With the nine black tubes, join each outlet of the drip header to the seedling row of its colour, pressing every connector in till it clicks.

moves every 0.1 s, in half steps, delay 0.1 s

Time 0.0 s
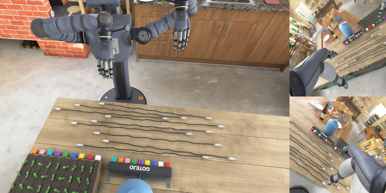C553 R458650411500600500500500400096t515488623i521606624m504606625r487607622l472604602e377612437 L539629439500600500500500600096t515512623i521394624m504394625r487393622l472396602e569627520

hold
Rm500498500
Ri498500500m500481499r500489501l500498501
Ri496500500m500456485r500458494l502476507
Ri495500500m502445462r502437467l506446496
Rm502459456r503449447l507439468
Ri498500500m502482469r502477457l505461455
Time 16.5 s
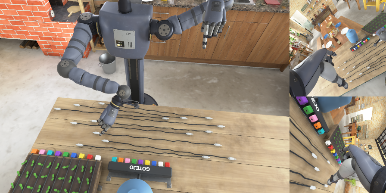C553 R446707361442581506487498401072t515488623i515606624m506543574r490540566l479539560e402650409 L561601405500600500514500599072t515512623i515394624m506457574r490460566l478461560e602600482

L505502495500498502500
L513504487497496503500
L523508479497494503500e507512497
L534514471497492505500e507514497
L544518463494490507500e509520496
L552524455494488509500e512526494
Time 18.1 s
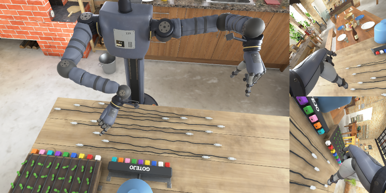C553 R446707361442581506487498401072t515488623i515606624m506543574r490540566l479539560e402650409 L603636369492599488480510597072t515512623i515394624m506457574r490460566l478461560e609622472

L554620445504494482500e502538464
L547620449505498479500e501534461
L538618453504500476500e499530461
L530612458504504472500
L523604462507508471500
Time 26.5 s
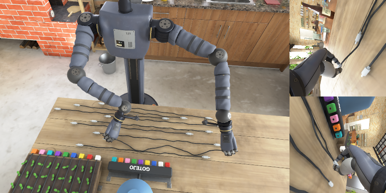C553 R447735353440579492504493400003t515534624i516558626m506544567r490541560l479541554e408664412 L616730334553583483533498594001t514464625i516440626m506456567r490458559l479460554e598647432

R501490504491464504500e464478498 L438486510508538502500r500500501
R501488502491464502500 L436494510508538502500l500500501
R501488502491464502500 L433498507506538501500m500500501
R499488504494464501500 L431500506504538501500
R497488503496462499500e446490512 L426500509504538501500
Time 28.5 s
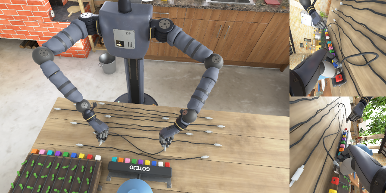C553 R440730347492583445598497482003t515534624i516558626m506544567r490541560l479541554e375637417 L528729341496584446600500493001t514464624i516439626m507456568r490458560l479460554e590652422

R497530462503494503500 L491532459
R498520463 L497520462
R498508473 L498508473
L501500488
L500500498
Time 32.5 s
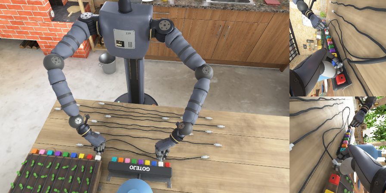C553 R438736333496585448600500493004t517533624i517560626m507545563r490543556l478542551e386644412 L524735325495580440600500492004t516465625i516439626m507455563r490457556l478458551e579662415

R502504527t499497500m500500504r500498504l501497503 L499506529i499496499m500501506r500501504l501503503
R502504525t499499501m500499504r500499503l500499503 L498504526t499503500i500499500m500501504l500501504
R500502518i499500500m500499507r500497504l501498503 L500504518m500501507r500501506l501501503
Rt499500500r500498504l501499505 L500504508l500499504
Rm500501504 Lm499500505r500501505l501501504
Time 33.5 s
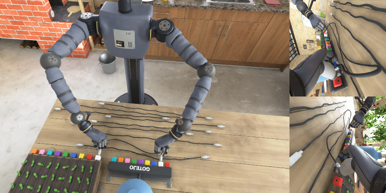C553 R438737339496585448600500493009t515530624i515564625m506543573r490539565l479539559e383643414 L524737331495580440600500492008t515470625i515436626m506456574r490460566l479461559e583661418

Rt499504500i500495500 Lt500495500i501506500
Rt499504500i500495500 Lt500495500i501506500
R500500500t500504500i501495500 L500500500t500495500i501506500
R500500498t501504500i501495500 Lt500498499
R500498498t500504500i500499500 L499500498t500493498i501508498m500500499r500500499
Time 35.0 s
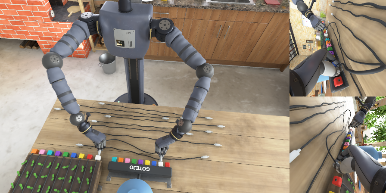C553 R438736338497586449600500494000t518538624i517555626m506544568r491540560l479539554e384644413 L524736330495581441600500492000t517463625i516448626m506456566r490460559l479460553e581662417

hold
R493500478m500500497 L499500477m500499498r500499499l500499499
R490500473m500501498r499501499l500501499 L498500473
R489500467 L500498467
R486502462 L500498463r499499499l500499499
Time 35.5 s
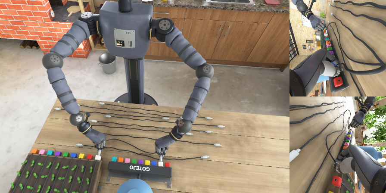C553 R438736337497586449600500494000t518538624i517555626m506544564r490541557l479541552e385644413 L524737330495581441600500492000t517463625i516448626m506455563r490458557l478459551e581662416

R485502458m500501499r500502499l500501499 L501498459
R483500457 L502498457
R486502462
hold
hold
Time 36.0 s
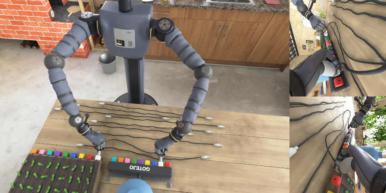C553 R438736336498586449600499495000t520538624i518555626m506545563r490543556l478542551e387645412 L523737329494581441600501491000t518463625i517448626m506455563r490458556l478458551e579663415

R491502477 L503498478
R496500491 L500500492
R499502498 L498500500e511488505
R501500504 L499500504
L499500504
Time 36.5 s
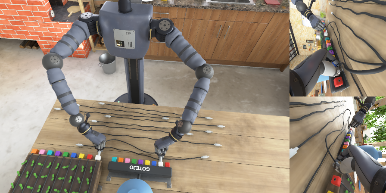C553 R438736336497586449600500493000t519538624i517555626m506545563r490543556l478542551e385644413 L523737329495580440600500492000t518462625i516448626m506455563r490458556l478458551e581662416

hold
Lt499488496i502510496r500499500
Lt499491497i501507498l500500501
Lm500500501r500500501
Rt499508497i501491497m500500502r500499502l500499501 Lt499495498i500503499m500501503r500502502l501502502
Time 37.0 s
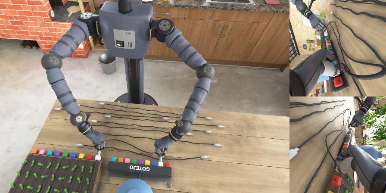C553 R438736337496585448600500493000t518538624i517555626m506545563r490543556l478542551e384643413 L523737329495580440600500493000t516462625i516448626m506455563r490457556l478458551e581662416

Rt498498499i499501499m500498507r500499504l501498505 L498498500t499502499i499494500m500502507r500502506l501501503
Rt497492500i498508499m500497508r500497507l500499506 Lt499507499i498488500m500501508r500500506l501503505
R500496500t497491500i498510499m500499508r500498508l501498507 L500494500t499507499i498486500m500501507r500501504l501502506
R499482504t498492500i498510500m500500505r500499505 L501480504t499506499i499490498m500499505r500500502
R500468510500502500500t500497500i500504500r500500502 L504466507500498500500t500503500i500496499m500500502r500500502l500500503
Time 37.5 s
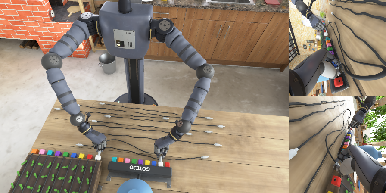C553 R438736336496585448600500493005t515532624i516561625m506543571r490540563l478540557e384643413 L523736329495580440600500492005t515469624i515440626m506457572r490459562l479461556e581661416

R499460514499508498500m500500502r500500501l500500501 L512452511502492499500t500501500i500499500m500499501r500500502
R500462518497516497500i500499500m500500501r500500501 L519448517505486495500t500499500r500500502
R498468518497524497500 L535452518508476494500t500499500e527424506
R497476520495532497500 L549464518508468492500r500501501
R495482521493536496500 L562480515510466492500
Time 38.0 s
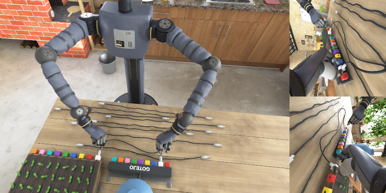C553 R438727340492584447598498482010t515529624i515565625m506543574r490540566l478539560e380634415 L528725333504582442600497503010t515471624i515435625m506456574r490459565l478461559e588649418

R496486524493536496500 L566492516512464493500
R495490523494536499500e493494504 L569500514512464493500e513466515
R494494525494536499500e495504503 L569502512510464494500e520494527
R494496525494536501500e488520506 L572504515509462496500
R494498527496536501500e486532509 L575502513507462497500
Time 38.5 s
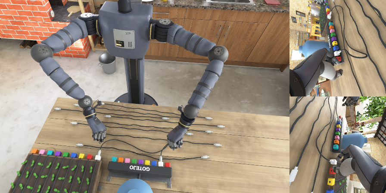C553 R436723346476582447587494451010t515529624i515564625m506543574r490540566l478539560e375633417 L546723337526585455594489534010t515471624i515435625m506456574r490460566l478461559e592637422

R492500525496536501500e492538506 L573500513505462497500
R490502524496538501500 L571502513504462499500e518506527
R490504524498538501500 L573502513502462500500
R494504525500536502500 L574504515502462500500
R495500523500536502500 L575502513498462501500
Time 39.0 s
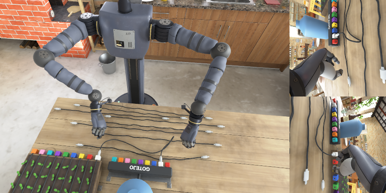C553 R433724354459580456566492425010t515529624i515564625m506543574r490540566l478539560e374642418 L566724341540587471576486563010t515471624i515435625m506456574r490460566l478461559e598638430

R492506525500538502500e526512488 L574504515496462501500
R490506524501538502500 L574502515494462501500
R491508522501536502500 L573502513492464498500
R491512521504536501500 L572502515490464498500
R493512519504538499500 L571504515488464497500
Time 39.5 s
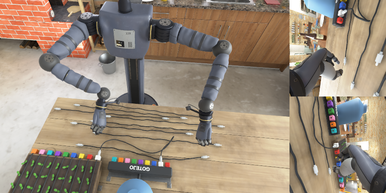C553 R431725361446579473537493407010t515529624i515564625m506543574r490540566l478539560e380646415 L587724345548586482550490586010t515471624i515435625m506456574r490460566l478461559e602640438

R492516519504538499500 L569508514488464497500
R494520515504536499500e529522492 L567514514489466495500
R493524511504536499500 L555528511489468495500
R496524507505534497500 L541540508489470495500
R497530503503526497500 L522544503493480496500
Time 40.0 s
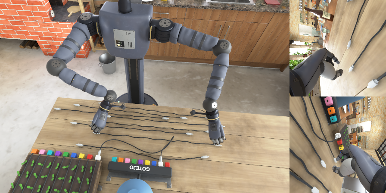C553 R429730366441581495503497400010t515529624i515564625m506543574r490540566l478539560e387653413 L605728349555583490520499598010t515471624i515435625m506456574r490460566l478461559e603642441

R498530500500514498500 L508538502497488497500
R498520500500506500500 L500522500
R500508502
L500500502
hold
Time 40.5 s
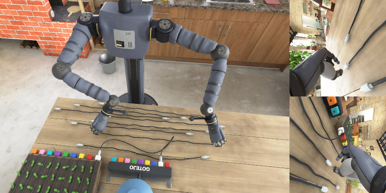C553 R428736367442582504490498401010t515529624i515564625m506543574r490540566l478539560e391658414 L608735349557582493510502600010t515471624i515435625m506456574r490460566l478461559e601646438

L500502500
R499512498 L500514500
R498526500500498500500 L500526500e493506488
R500534500 L498532500e490510483
R500532500 L500530498e490512483
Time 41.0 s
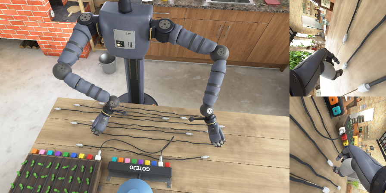C553 R428739367442582504491498400010t515529624i515564625m506543574r490540566l478539560e392661414 L608739350557582493510502600010t515471624i515435625m506456574r490460566l478461559e600648436

R500526500 L500526500
R500518502 L501520502
R500510502 L498510501
R500504500
L500504500i500501500
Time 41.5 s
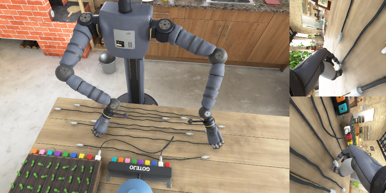C553 R428744367442582504491498400010t515529624i515564625m506543574r490540566l478539560e393663415 L608744349557582493510502600010t514470624i515435625m506456574r490460566l478461559e599649434

hold
Rt501503500i500497500 Lt502497500i501505500
Rt501504500i500496500 Lt502496500i501506500
Lt501495500i501506500
Rt501505500i501496500 Lt501496500i501508499
Ri500496500 Lt501496500i501508499
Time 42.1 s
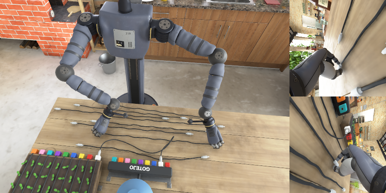C553 R428744367442582504491498400006t514531624i515561625m506543574r490540566l478539560e393664415 L608744349557582493510502600006t514468624i515438626m506456574r490460566l478461559e599650434

Rt501505500i500496500 Lt500496500i501508499
Rt501501500i500499500 Lt501498499i501505498
Rt501505498i501495498m500500499r500500499l500500499 Lt501494498i502509497m500500498r500499499l500500499
Rt502509497i502491497m500500497r500500497l501500497 Lt501492497i502511496m500500497r500500497l501500497
Lm500500497
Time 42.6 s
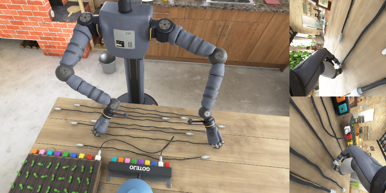C553 R428744367442582504491498400003t514534624i516559626m506543574r490540566l478539559e393663415 L608744349557582492510502599003t515466624i516441626m506456574r490460565l478461559e599650434

Rt501507498i501493498m500500497r500500497l501501497 Lm500500497r500500497l501499497
Rt501508498i501492498m500500497r500500497l501500498 Lm500500497r500500497l501499497
Rm500500497l500500498 Lm500500497
Ri501492497m500500497r500500497l500500498 Lm500500497r500500497l500500498
Rm500500497l500500498
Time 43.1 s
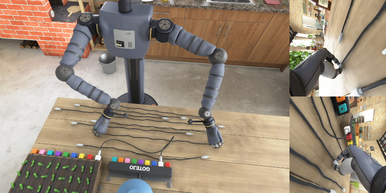C553 R428744366442582504491498400002t514535624i516559626m506544569r490540561l479539555e393663415 L608744349557582492510503599002t515465624i516441626m506456569r490460560l479460554e599650434

Rm500500497r500501497l500501498 Lm500500497r500499497l500500498
R500498500 L500502502
R502496500m500500497l500501498 L500500502
R502490499t501506498i501493498r499501499 L498494501m500500497r500499499l500499499
R504484499t501504499i501496499m500501499r499502500l500501500 L495486503
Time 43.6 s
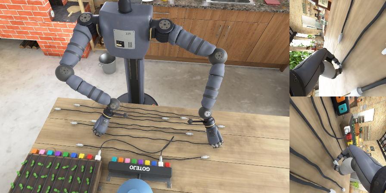C553 R428744367442582504491498400002t514535624i516559625m507544565r490541557l479541552e393663415 L608744349557582493510502600002t515465624i516441626m507456565r490459557l479460552e599649434

R508474500m500500501r500501501l500500501e504482493 L491472502t501495499i501507498r499498499
R510470500500498500500t501504499m500500503r500500502l500500502 L487462501500502500500t501496499i501505498m500500501r499499501l500500501
R512470501500490502500i500496499 L481456502499512498500m500500503r500500502l500500502
R508474502498480501500 L476452505497524497500i501505499m500501504r500501503
R506478501497472503500 L470454505494532499500l501500502
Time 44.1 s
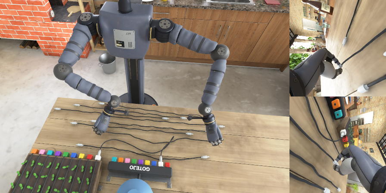C553 R431737366442581501496498400003t515534624i516559625m507544567r490542559l478541553e392659413 L604735350558581489516502599003t515466624i516442625m507456565r490458558l478459553e601646437

R503482503495468503500m500500501r500500501l501499501 L462458505494536499500
R503484503495468503500 L452470503494538499500
R502484500496468501500e475472502 L445480499494538499500
R499484498496466501500e472468504 L441492498496536499500
R497484495496466501500 L441498498498536501500
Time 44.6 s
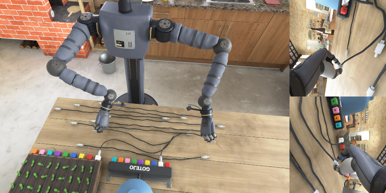C553 R432732366443579480525494403003t515534624i516559625m507544568r490541560l479540554e386653414 L592727349551579466547507588002t515466624i516442626m507456567r490459560l479459554e605642446

R495484497498466500500 L438500500498538501500
R493486496498466500500 L436500499498538501500
R491486494498466500500 L433500499500536502500
R490490491500466500500 L431500498500536502500
R486492489500466498500e448492531 L431500496500538500500
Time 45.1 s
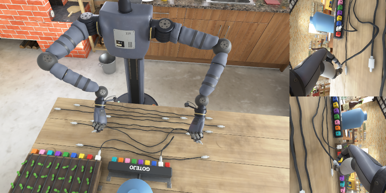C553 R431728364452578461554492416003t515534624i516559625m507544568r490541560l479540554e376646417 L574727349536579450574508567002t515466624i516442626m507456567r490459560l479459554e605643446

R484492488500468498500 L431500496502538500500
R480494487500468498500 L427498495504536501500
R480496487502466499500 L423498496504536501500
R480498487504466499500e473472518 L419500495504538499500
R480500487504466501500e481466512 L415500494507538497500
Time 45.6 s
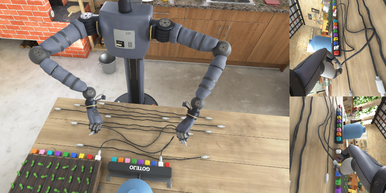C553 R427727360466579449577492437003t515534624i516559625m507544568r490541560l479540554e365642424 L554726347517580442592507538002t515466624i516442626m507456567r490459560l479459554e602641438

R479500485504466501500 L410498491507536497500
R477502482506466499500 L405500492507534497500
R477502482506466501500 L399500493505534497500t502495499m500500501
R478504480506466501500t499503499 L399500493505532497500
R476508478506468501500 L401500491505526497500
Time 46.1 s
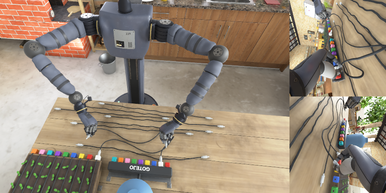C553 R422727355482581445593496464003t515534624i516559625m507544568r490541560l479540554e360636428 L528727345501583444600503506002t515466624i516442626m507456568r490459560l479459554e591636421

R477510474505468503500 L406504488503522497500
R480518471505468503500 L421516479503516497500
R483526465505472503500 L441530472502510499500
R490532463503484503500 L467536464
R498530463502494500500 L489536460500502500500
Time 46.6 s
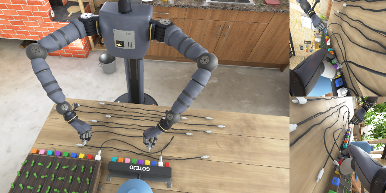C553 R416732347495584446600500490003t514534624i516559625m507544568r490541560l479540554e362639426 L507731340494584447600500490002t515466624i516442626m507456568r490459560l479459554e575636406

R500520467 L499524461
R497508470 L500512467
R498502483 L498502483
hold
hold
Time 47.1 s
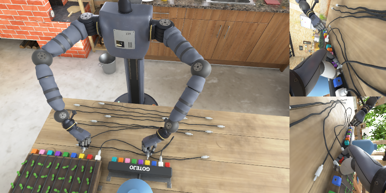C553 R416736340495584446600500491003t514534624i516559625m507544568r490541560l479540554e368645422 L506736332494584447599501490002t515466624i516442626m507456568r490459560l479459554e568642401

L500500500
hold
L500500500
R500500498
R501500496504498501500 L501500496500494500500
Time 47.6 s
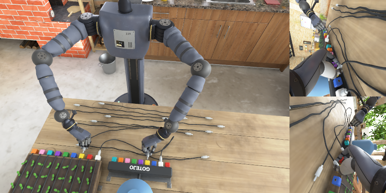C553 R416736340495584446600500491003t514534624i516559625m507544568r490541560l479540554e368645422 L506736332494584447599501490002t515466624i516442626m507456568r490459560l479459554e568642401

R501502494506496499500 L500500492500490500500
R500500492 L498500491
R497502493 L498500491
R497500493 L499500494
R499500494 L499498494
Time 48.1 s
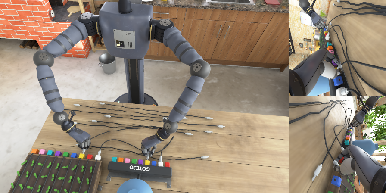C553 R416736339496586448600500493003t514534624i516559625m507544568r490541560l479540554e370646421 L506736330496584446600501494002t515466624i516442626m507456568r490459560l479459554e567642401

hold
L500500498
hold
hold
hold
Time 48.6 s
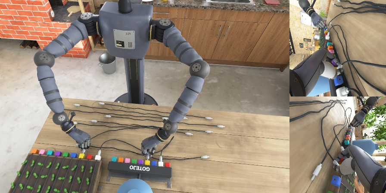C553 R416736338496586448600500493003t514534624i516559625m507544568r490541560l479540554e371646420 L506736330496584446600501494003t515467624i516442626m507456568r490459560l479459554e566643401

hold
R499498498t501508498i502492497 L499500498t502490497i500508497
Rt501511497i502488496m500500498r500501498l500501499 Lt502487496i501512496m500499498r500500499l500500499
R499498498t501512497m500500497l500501498 L499498498t502486496m500500497r500499498l500499498
R501498496r500501497 L499498496m500500497r500499497
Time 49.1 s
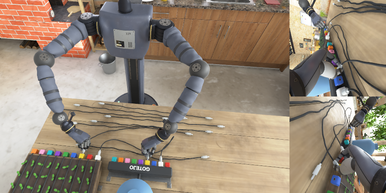C553 R416736338496585448600500493002t515535624i516558625m507544567r490542559l478541554e371646420 L506736329496584446600501494002t516466624i516442626m507456567r490459559l478459554e566643400

R499500494m500500497l500501498 L499500494t502485495i502513495m500500497l500499498
R500500492t500514495i502486495m500501498r500501498 L500502492t502483494i503516494r500499498
R498502489t501516494i503483493 L501500488t502481493i504519493m500499498
R497500485t501519493i504481492 L499500485t502478491i504521491
R496500481t501521492i504478491 L500500482t501476490i503524489
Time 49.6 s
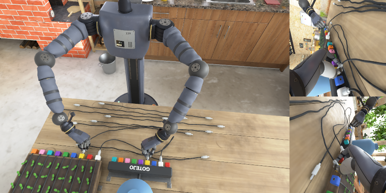C553 R416736337497586449600500493001t516535624i516558625m507545563r490543556l478542551e372646420 L505735329496584446600501494001t518465624i519442626m507455563r490457556l478458551e565643400

R497500479t500524490i503476489 L498502481t501474489i502527487
R496502483t499525489i501475488 L500502484
L502502484498498500500i505526488
Ri504475488 Lt501474489i505526488
R497502487
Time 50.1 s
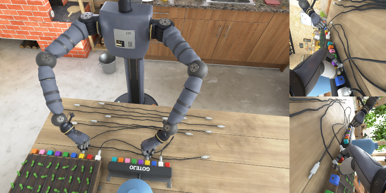C553 R416735336497586449600500493000t517536624i518558625m507545563r490543556l478542551e373647419 L505735328496584447600501494001t518464624i516443626m507455563r490457556l478458551e564643399

Rt500518493i502481492 Lt500480493i504520492
R496502489t500506498i502493498 L503502486t500493498i501507498
R496502491t500499500i501501500 L502502490t499501500i498500500
R497502495t499498500i499502500 L500502498t499502500i495498500
R498502500t499497500i500503500 L500502502t499503500i498497500
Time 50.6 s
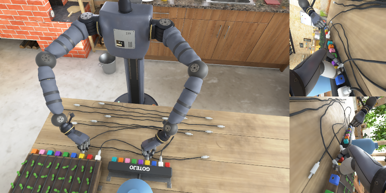C553 R415735335497586448600500493003t517534624i518560626m507545563r490543556l478542551e373647419 L505735327497584446600500494003t519466624i517441626m507455563r490457556l478458551e564643400

R501504513t500497500i500503500 L501504515t499504500i498496499
R502504525 L502504525t498505500i498495499m500501505r500502503l500502503
R503504530t500498500m500500501r500499501l500500501 L504504528t498503500m500501504r500501503l500501503
R502504525t499498500i498501500m500499505r500498503l500498504 L503504523t498501500i500498500m500501507r500502506l501502505
R501502515m500498507r500499503l500499503 L503504515r500501505l501500503
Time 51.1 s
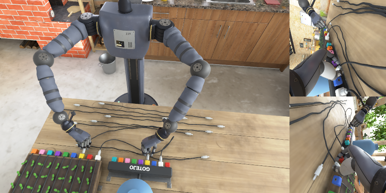C553 R416737340496585448600500493008t517531624i518563626m507545564r490543557l478542552e370646421 L506736331497584446600500495011t516472624i515435625m507456567r490458559l478460554e567643401

R499502504i498501500m500499507r500499506l501498505 Lt499499500m499499504r500500504l500500503
Rm500500502r500499505l500500503 Lm499499503r500500502l500500502
Rt499499501m499500502r500500504l500500502 Li500501500r500500502
Rt499503500i500495500m499500504r500499503l501499503 L500500500t499496500i500505500m500501503r500501502l501501502
Rt499505500 Lt500495500i501506500
